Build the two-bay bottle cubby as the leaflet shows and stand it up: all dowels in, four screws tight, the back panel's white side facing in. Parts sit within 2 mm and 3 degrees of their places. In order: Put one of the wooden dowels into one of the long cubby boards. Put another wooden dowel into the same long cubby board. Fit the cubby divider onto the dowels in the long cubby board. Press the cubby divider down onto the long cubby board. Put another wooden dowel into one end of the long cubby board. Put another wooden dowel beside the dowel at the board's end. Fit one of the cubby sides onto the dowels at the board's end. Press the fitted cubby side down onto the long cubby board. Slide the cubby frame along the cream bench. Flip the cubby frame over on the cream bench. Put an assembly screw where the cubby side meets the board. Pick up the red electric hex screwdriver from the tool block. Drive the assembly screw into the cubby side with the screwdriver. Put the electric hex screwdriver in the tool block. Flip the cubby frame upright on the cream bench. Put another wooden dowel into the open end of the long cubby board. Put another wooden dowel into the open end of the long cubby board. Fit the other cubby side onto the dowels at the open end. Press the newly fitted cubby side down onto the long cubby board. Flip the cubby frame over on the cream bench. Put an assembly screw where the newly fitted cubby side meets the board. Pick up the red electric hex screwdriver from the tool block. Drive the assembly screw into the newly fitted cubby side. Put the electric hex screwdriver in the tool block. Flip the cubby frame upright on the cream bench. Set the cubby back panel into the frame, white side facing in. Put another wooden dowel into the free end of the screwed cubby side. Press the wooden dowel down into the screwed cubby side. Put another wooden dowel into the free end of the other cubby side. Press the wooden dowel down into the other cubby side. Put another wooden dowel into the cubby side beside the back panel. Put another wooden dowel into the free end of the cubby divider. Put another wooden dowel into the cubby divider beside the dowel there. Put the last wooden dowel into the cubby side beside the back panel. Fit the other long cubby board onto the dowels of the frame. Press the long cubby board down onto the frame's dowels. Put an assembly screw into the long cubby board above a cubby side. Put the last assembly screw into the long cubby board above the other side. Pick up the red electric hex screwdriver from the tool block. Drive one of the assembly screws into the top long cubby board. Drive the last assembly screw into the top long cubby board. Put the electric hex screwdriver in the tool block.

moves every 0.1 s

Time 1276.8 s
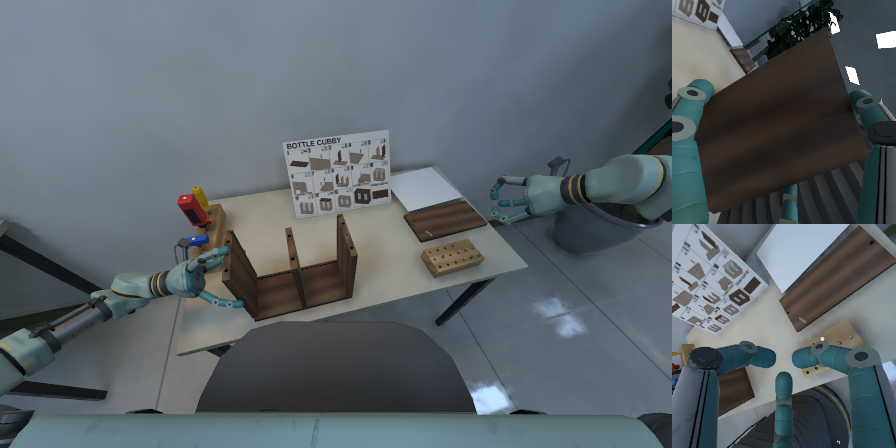C549 R607602361466576556547565441019t500482633i515509632m484509632e643558259 L438624326598498522498400501142t500579647i579463644m422465644e366592252 E500549

Lt500507497i502495498m497494497
Lt500518490i508490492m492490492
Lt500518489i510489489m492490492
Lt500512492i506492493m495492494
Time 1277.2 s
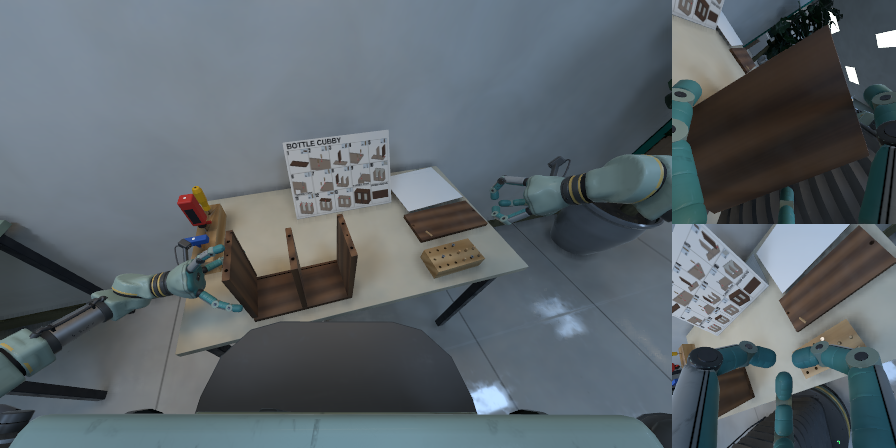C549 R607602360466576556547565441019t500482633i515509632m484509632e643558259 L438624325598498521498400501142t500595639i585454638m416455639e366593252 E500549

Li501496498
Li498499501
hold
L496498498
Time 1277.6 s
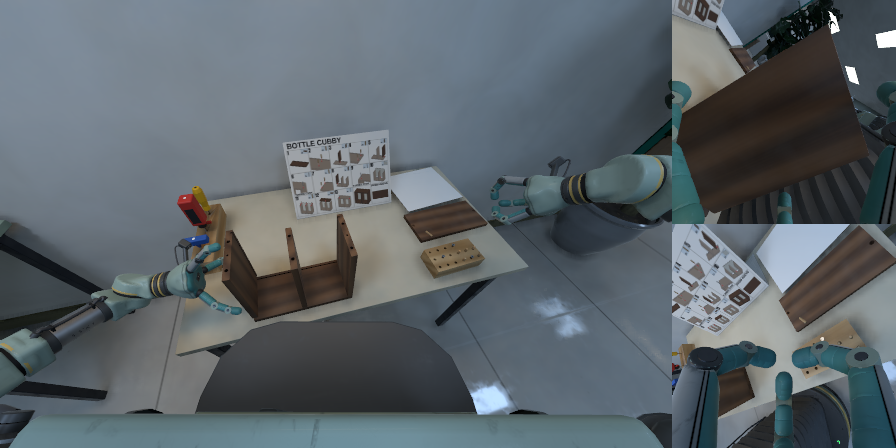C549 R607602360466576556547565441019t500482633i515509632m484509632e643558259 L438624325598498521498400501142t500599635i586450636m414451636e366593252 E500549

L488496496
L480494495
L476493493
L478494494
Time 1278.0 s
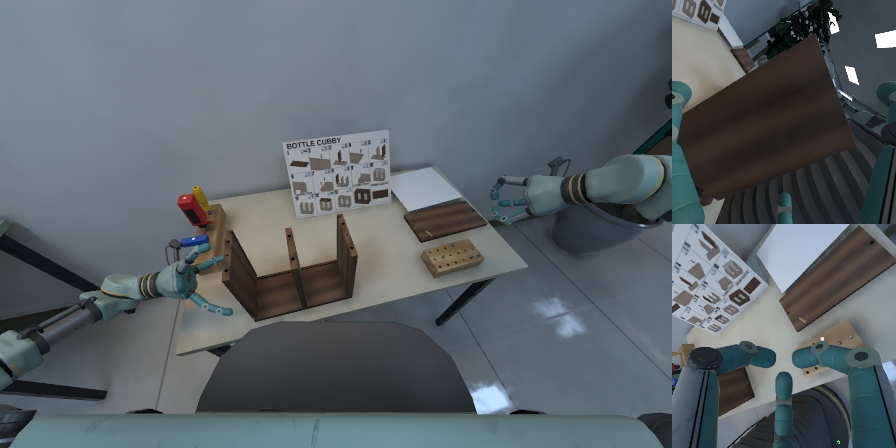C549 R607602360466576556547565441019t500482633i515509632m484509632e643558259 L432623324598498522498400501142t500599635i586450636m414451636e364590251 E500549

hold
hold
hold
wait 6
Rt500497502i503502503m497502503
